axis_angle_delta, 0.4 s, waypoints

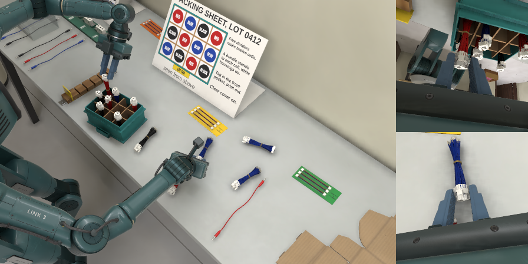R 621 -53 24, 44 56 -71, 79 -62 0, 24. L 389 275 159, -44 -38 -81, 66 -75 0, 24. Base. Camera 432 -788 1132, 16 60 -78, 97 -25 0

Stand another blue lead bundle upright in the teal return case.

right position: 0.0 0.0 -0.1; rotation: -0.69 0.70 -0.17 0.1; gripper: 1.4
left position: 0.0 0.0 -4.5; rotation: 0.47 -0.87 0.15 0.3; gripper: 1.4
base: 0.0 0.0 0.0
